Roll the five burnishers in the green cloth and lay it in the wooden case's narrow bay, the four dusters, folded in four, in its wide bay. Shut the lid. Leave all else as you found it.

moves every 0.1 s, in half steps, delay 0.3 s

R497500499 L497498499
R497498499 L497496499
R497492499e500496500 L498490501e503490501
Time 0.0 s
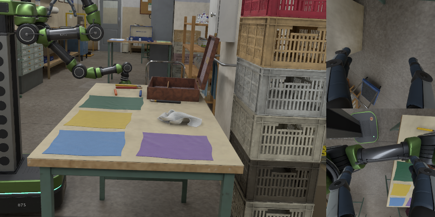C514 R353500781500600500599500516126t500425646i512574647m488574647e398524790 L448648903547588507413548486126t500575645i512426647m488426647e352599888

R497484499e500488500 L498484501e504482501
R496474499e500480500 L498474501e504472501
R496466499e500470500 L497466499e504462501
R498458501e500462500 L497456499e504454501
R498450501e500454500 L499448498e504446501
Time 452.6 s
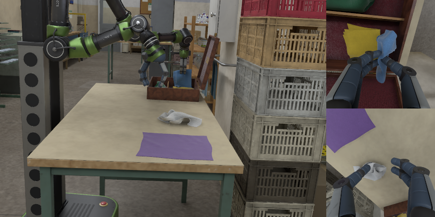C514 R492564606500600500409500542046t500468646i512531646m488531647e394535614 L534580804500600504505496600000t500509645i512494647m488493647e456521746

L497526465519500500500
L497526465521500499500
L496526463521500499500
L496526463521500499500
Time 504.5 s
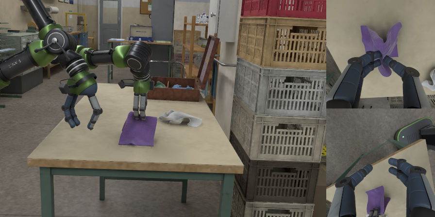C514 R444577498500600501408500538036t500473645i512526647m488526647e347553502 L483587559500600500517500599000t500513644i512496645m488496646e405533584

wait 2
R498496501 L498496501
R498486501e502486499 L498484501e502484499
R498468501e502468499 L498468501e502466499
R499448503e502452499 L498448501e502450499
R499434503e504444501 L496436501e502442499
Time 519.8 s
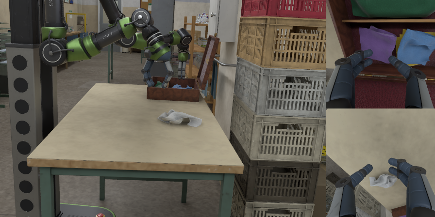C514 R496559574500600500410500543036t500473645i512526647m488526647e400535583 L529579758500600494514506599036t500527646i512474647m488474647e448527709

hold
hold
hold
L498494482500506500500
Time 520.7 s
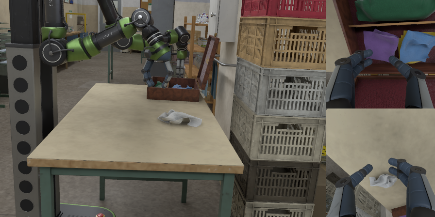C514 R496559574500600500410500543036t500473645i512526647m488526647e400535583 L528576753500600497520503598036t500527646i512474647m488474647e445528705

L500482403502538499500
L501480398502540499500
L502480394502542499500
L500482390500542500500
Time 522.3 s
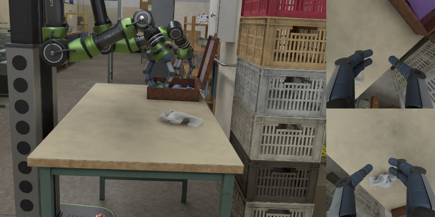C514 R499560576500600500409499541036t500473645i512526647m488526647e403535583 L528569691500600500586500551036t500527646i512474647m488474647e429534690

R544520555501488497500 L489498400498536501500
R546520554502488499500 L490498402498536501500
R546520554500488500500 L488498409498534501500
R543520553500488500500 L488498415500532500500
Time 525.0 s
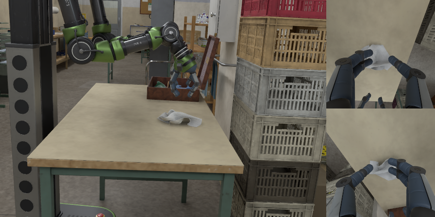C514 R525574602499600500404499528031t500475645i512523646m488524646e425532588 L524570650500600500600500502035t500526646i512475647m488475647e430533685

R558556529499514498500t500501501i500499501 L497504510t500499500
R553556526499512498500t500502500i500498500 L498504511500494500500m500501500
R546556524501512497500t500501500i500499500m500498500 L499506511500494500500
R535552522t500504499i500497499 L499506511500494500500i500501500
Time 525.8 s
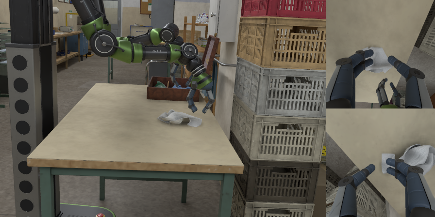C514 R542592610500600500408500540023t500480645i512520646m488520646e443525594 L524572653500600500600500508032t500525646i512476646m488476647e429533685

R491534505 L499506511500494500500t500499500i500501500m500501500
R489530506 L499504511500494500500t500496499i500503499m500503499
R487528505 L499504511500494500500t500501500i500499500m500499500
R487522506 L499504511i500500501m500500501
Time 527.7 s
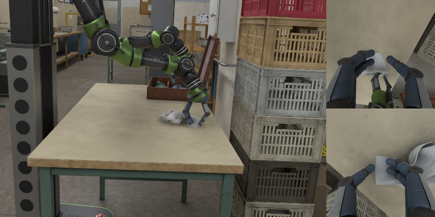C514 R539605613500600500409500541025t500478645i512520646m488520646e443524596 L525575658499600500599501517026t500522645i512479647m488479647e428534686

R498506501
Ri500501501
R497504499
Rm500501501
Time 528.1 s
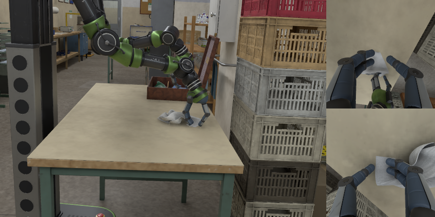C514 R539606613500600500409500541025t500478645i512520646m488520646e444524596 L525575658499600500599501517026t500522645i512479647m488479647e428533686

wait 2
Rt500505500i500496500m500496500
hold
R496502499t500505500i500496500m500495500
Rt500505500i500496500m500496500
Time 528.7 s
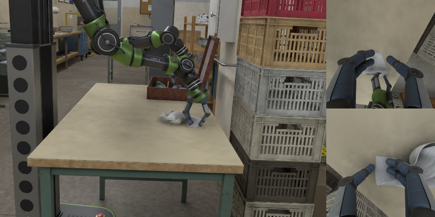C514 R539606613500600500409500541025t500478645i512520646m488520646e444524596 L525575658499600500599501517026t500522645i512479647m488479647e428533686

Rt500505500i500496500m500496500
Rt500505500m500496500
Rt500505500i500496500m500496500
R497504499t500505500i500496501m500496500
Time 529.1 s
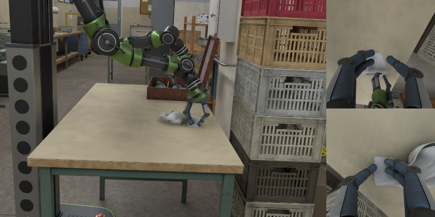C514 R539606613500600500409500541014t500484646i512515646m488515646e444524596 L525575658499600500599501517026t500522645i512479647m488479647e428534686

Rt500505500m500496500
Rt500505500i500496500m500495500
Rt500505500i500495500m500495500
Rt500506500m500495500
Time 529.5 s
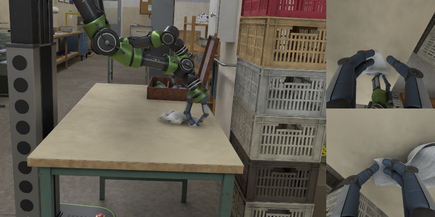C514 R539606613500600500409500541004t500490646i512511646m488512646e444524596 L525575658499600500599501517026t500522645i512479647m488479647e428534686

R496504499t500506500i500495501m500494500
Rt500501499i500495500m500494499
R494504500i500499499m500493499
Rt500506498i500497499m500496499
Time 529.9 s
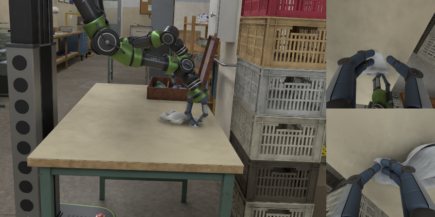C514 R539606613500600500409500541000t500493647i512508647m488509647e444524596 L525575658499600500599501517026t500522645i512479647m488479647e428533686

Rt500510497i500495498m500495498
Rt500513495i500492497m500493496
hold
hold
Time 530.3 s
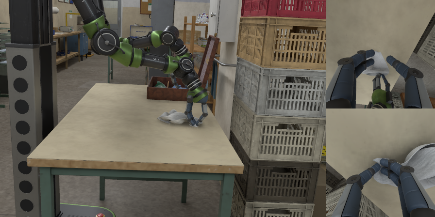C514 R539606613500600500409500541000t500492647i512508647m488506648e444524596 L525575658499600500599501517026t500522645i512479647m488479647e428534686

R496502499t500512495
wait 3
R497500499t500516492i500488495m500490495
R496500499t500518491i500487494m500489495
R494496496m500488495
R494492494
R494484487
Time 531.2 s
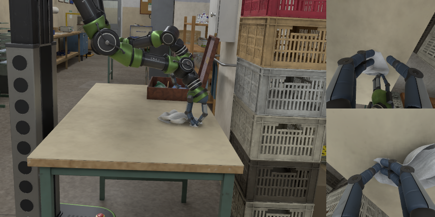C514 R539605613500600500409500541000t500493647i512508647m488506647e444524596 L525575658499600500599501517026t500522645i512479647m488479647e428534686

R495478485
R494474481
R495470479
R495472479
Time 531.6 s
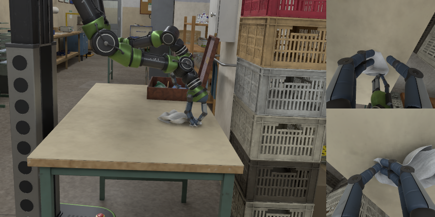C514 R538604612500600500409500541000t500493647i512508647m488505647e442525595 L525575658499600500599501517026t500522645i512479647m488479647e428534686

R494476483
R494484489
hold
hold
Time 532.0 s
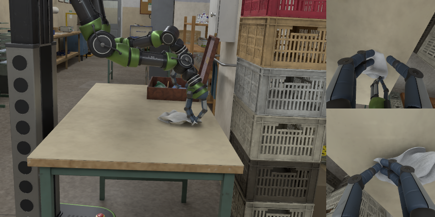C514 R538600608500600500409500541000t500493647i512508647m488505647e440527593 L525575658499600500599501517026t500522645i512479647m488479647e428534686

hold
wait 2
R496500489
R492500477
R490502463500498500500
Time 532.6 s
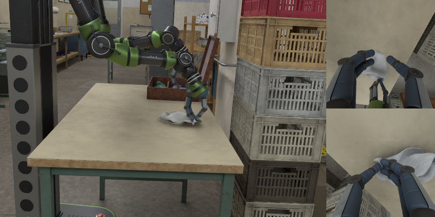C514 R537599608500600500409500541000t500493647i512508647m488505647e439527593 L525575658499600500599501517026t500522645i512479647m488479647e428534686

R487504456
R484504448
R484504442499498498500i500486494
R483504438
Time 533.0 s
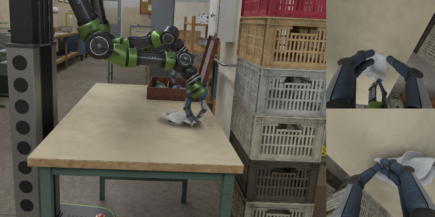C514 R536599603500600500409500541000t500493647i512508647m488505647e437528591 L525575658499600500599501517026t500522645i512479647m488479647e428534686

R482504436500498500500
R482504436500498500500
R482506436500498500500
R484504442
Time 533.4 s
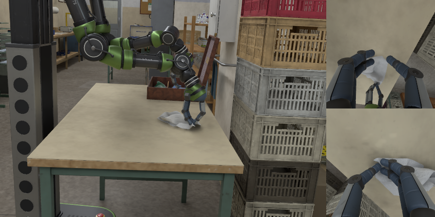C514 R534600594500600500408500540000t500493647i512508647m488505647e433530588 L525575658499600500599501517026t500522645i512479647m488479647e428534686

R484504448500498500500
R487504456
R490502465499498498500
R492500477
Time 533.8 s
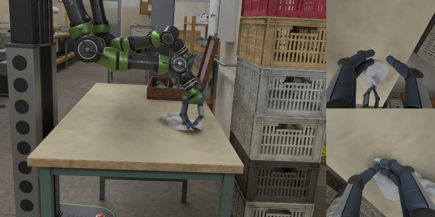C514 R531601584500600500408500539000t500493647i512508647m488505647e430531585 L525575658499600500599501517026t500522645i512479647m488479647e428534686

hold
hold
hold
hold
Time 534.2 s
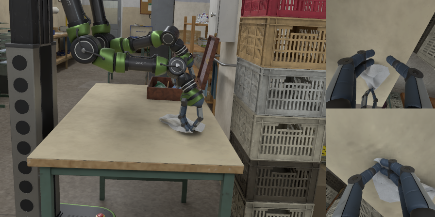C514 R530601579501600500407501538000t500493647i512508647m488505647e428531584 L525575658499600500599501517026t500522645i512479647m488479647e428534686

R498500501503500501500 L506506481500504500500
R498500501504500501500 L515512459502510499500
R497498499506500500500 L527520436501518497500
R499498498508500499500 L532526421500522500500
R497498499510500499500 L537528411499524498500
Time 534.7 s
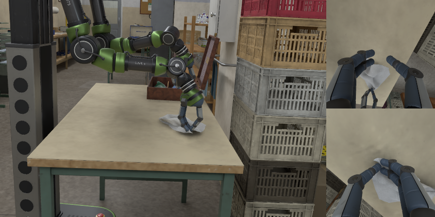C514 R530601580500600501407500538000t500493647i512508647m488505647e428531583 L526575656500600500599500515026t500522645i512479647m488479647e430533685

R497498499512500498500 L540532406500526500500
R497498499512500498500 L540534402499526498500
R497498499510500499500 L542536399499526498500t500501500
R498498501508500499500 L540538402499526498500
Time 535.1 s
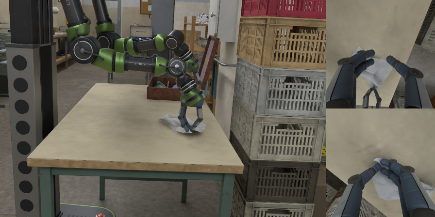C514 R530601579501600506407498538000t500493647i512508647m488505647e428531583 L532580642500600501600500502026t500522645i512479647m488479647e437531680

R498498501508500499500 L538540407500524500500
R500498500506500500500 L535540416498522501500
L529538424497518499500
R498498501 L524536439497514499500
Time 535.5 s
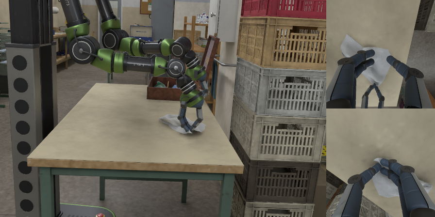C514 R530601579501599511407497538000t500493647i512508647m488505647e427532582 L539587626500600501599500487027t500523645i512479647m488479647e447526672

R496498501502500499500 L518536454499510498500
L512536468
L506536479
L504536486
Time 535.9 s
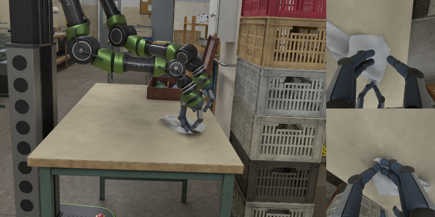C514 R530601579501599513407496538000t500493647i512508647m488505647e427532582 L543593615500600501598500479027t500523645i512479647m488479647e455520665

L502536489
L501536491
L502534493
L499528496
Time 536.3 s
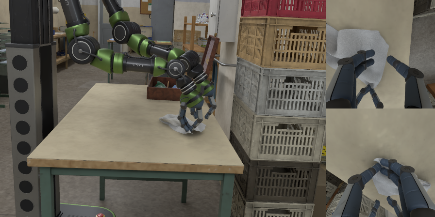C514 R530601579502599514407496538000t500493647i512508647m488505647e427532582 L544599612500600501597500478027t500523645i512479647m488479647e458517661

L499522496
hold
hold
hold
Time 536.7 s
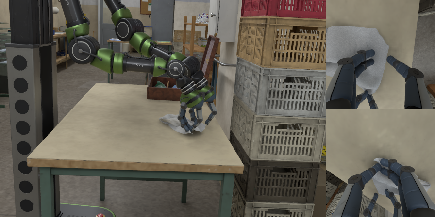C514 R530601579502599514407496538000t500493647i512508647m488505647e427532582 L545605611500600501597500478027t500523645i512479647m488479647e462514659

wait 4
R499498503
hold
hold
R499498503
L497500503
hold
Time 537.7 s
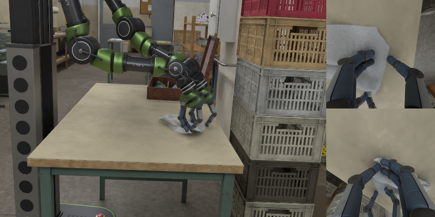C514 R530601579502599514407496538000t500493647i512508647m488505647e427532582 L545605610500600501597500478027t500523645i512479647m488479647e462513658

L497502503
hold
hold
hold
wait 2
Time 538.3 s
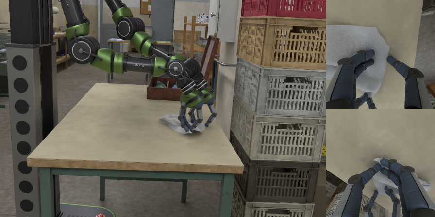C514 R530601579502599514407496538000t500493647i512508647m488505647e427532582 L545606610500600500597500478027t500523645i512479647m488479647e463513658

hold
Lt500495500i500505500m500505500
hold
Li500505500m500505500
L498500501t500495500i500505500m500505500
Lt500495500i500505500m500505500
Li500505500m500505500
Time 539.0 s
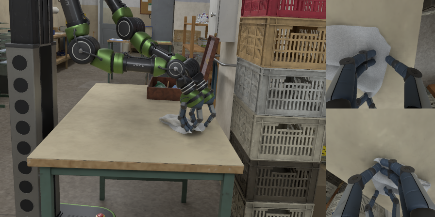C514 R530601579502599514407496538000t500493647i512508647m488505647e427532582 L545606610500600501597500478018t500518645i512483647m488483647e463513658

Lt500495500i500505500m500505500
Lt500495500i500505500m500505500
Li500505500m500505500
L497502503t500495500i500506500m500505500
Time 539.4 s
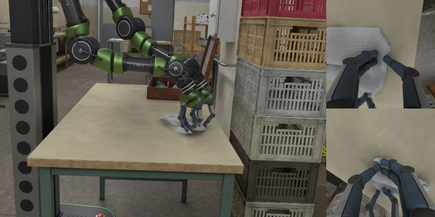C514 R530601579502599514407496538000t500493647i512508647m488505647e427532582 L545606610500600501597500478009t500514645i512487647m488488647e463513658

Lt500495500i500506500m500505500
L497500503t500495500i500506500m500505500
Lt500495500i500502500m500505500
Lt500499499i500501499m500507499
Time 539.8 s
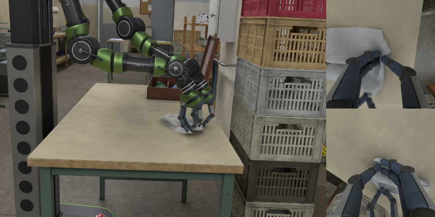C514 R530601579502599514407496538000t500493647i512508647m488505647e427532582 L545606610500600501597500478000t500509646i512492647m488493647e463513658

Lt500495498i500506498m500505498
L497502503t500491496i500509497m500507497
L497500503t500489495i500510496m500507496
Li500508497
